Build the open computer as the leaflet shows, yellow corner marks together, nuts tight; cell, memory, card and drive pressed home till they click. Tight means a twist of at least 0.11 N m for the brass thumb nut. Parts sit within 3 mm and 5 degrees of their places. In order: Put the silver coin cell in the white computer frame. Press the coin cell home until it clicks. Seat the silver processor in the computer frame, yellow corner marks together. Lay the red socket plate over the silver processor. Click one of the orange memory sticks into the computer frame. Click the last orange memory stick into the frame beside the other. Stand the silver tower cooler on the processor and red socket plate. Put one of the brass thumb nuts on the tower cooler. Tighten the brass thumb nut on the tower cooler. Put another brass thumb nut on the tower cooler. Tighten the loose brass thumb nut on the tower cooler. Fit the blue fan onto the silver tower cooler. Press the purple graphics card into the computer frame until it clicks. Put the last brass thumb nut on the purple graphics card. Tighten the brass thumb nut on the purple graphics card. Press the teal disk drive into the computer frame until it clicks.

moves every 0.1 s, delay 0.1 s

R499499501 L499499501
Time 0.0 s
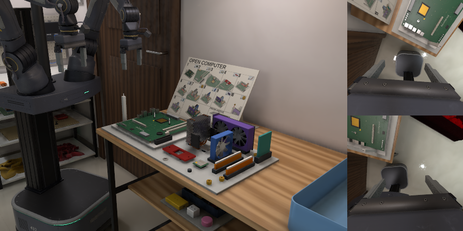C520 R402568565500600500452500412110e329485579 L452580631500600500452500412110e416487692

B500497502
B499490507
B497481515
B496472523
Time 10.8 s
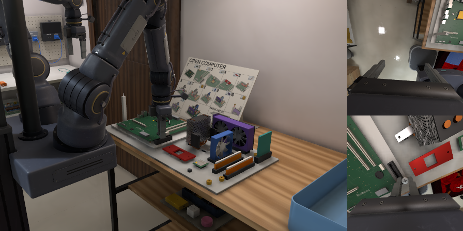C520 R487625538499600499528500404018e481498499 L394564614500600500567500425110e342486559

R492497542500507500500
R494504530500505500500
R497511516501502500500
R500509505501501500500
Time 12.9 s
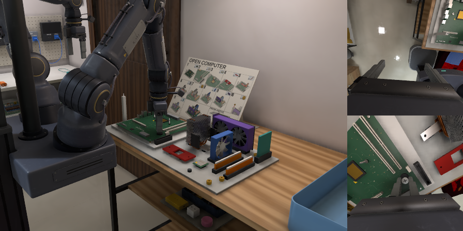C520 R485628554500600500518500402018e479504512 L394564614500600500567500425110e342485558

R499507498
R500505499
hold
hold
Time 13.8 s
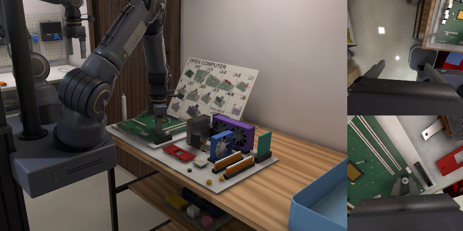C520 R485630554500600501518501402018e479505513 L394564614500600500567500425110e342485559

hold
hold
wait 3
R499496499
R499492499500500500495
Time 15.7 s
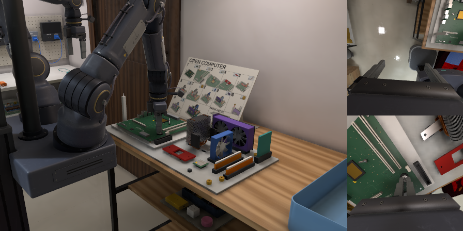C520 R485628554500600500518500402007e479504512 L394564614500600500567500425110e342485558

hold
R499500499
R499502499
R500505499
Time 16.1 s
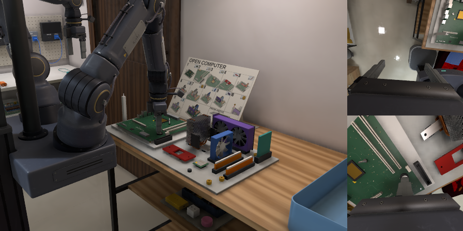C520 R484629554500600500518500402000e479504512 L394564614500600500567500425110e342485558

R500507499
R500507499
R500510499
R500513499
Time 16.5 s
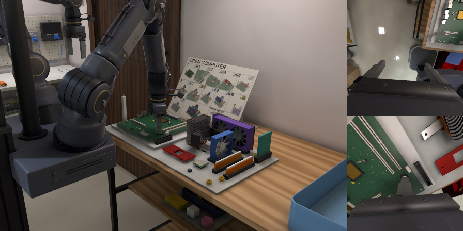C520 R484630554500600500519500402000e479505513 L393564614500600500566500425110e342485559

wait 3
R500513499
R500515499
R500517499
hold
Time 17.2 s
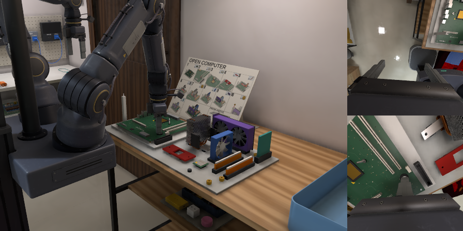C520 R484630554500600500519500402000e479505513 L393564614500600500567500425110e342485559

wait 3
R500519499
R500521499
hold
R500521499500500500500
hold
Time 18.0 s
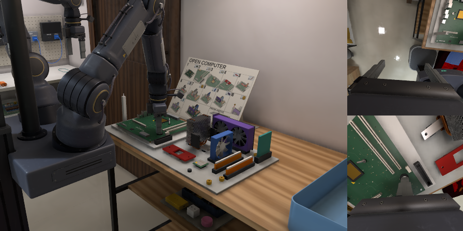C520 R484630554500600500518500402000e479505513 L393564613500600500567500425110e342485559

hold
R500514499
R500508499500500500532
R500501499
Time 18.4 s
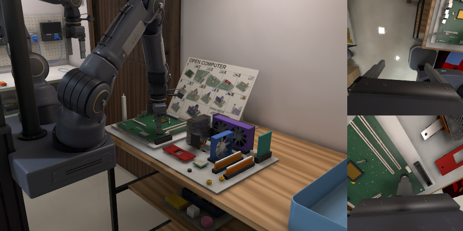C520 R484630554500600500518500402000e479505513 L393564614500600500567500425110e342485559

R500495499
R500491499
R499490499
R499493499
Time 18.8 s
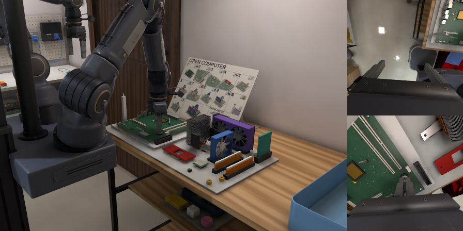C520 R485628554500600500518500402012e478503512 L394564614500600500567500425110e342486559

hold
hold
hold
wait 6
R501504500500500500495
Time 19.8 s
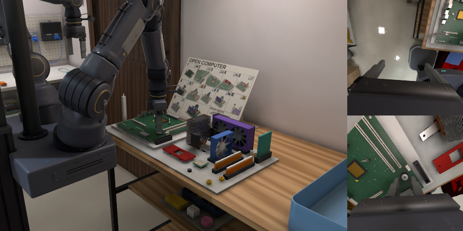C520 R485626554500600500519500402032e478502511 L394564614500600500567500425110e342485558

R501508501
R501506500
R500502499500500501495
R500503499500500500495
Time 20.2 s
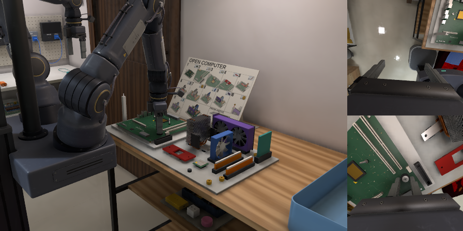C520 R485629555500600500518500402027e478504513 L394564614500600500567500425110e342485558

R500505499500500500495
R499504499500500500495
R499501499500500500495
R500501499500500500495
